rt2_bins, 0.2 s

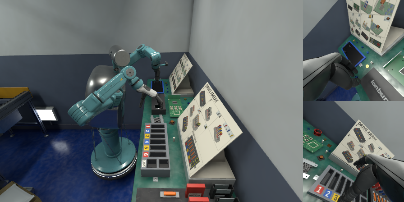R 339 -419 241, 0 0 -100, 94 -35 0, 96, tips 15 -12 123, 21 106 124, 4 106 125. L 472 40 188, -5 -21 -98, -20 -96 22, 15, tips 15 -32 124, 21 -62 126, 4 -62 125. Base. Camera 237 -1116 701, 13 85 -52, 99 -17 -3

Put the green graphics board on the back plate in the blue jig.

0 128 128 128 128 128 128 0 128 128 128 128 128 128 128 128 128 156 123 116 128 128 128 215 128 128 128 128 128 128 128 128 128 128 128 128
